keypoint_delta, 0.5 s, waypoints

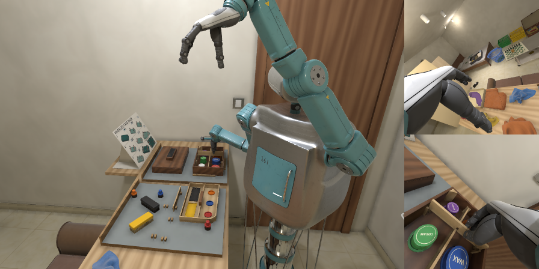R 72 761 1500, -2 100 3, 10 -3 99, 0, tips 15 38 124, 24 53 126, 6 53 125. L 2 73 661, -17 98 -10, 83 19 52, 96, tips 15 12 123, 21 -106 124, 4 -106 125. Base. Camera 847, 0 39 92, 100 1 0

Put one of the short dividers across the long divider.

R498505500500500505500499505t502515494i498491496m499492496 L500500500 B500500500
